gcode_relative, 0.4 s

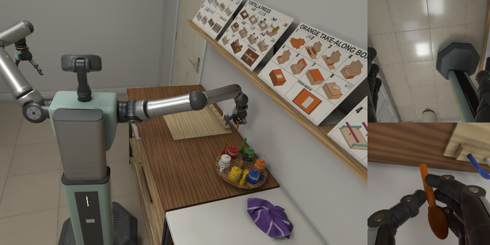R 203 -913 177, 34 -29 -90, 84 52 15, 7, tips 0 -11 144, 23 4 145, 0 14 147, -23 5 145. L 490 413 319, 0 0 -100, 0 -100 0, 126, tips 0 76 145, 23 -74 147, 0 -74 147, -23 -74 147. Base. Camera -1092 -252 1104, 80 -18 -58, -14 -98 12

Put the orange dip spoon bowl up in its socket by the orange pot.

T1 G91 G1 X-87.6 Y-36.3 Z-0.1 A0.3 B-0.2 C-4.2 S0.0
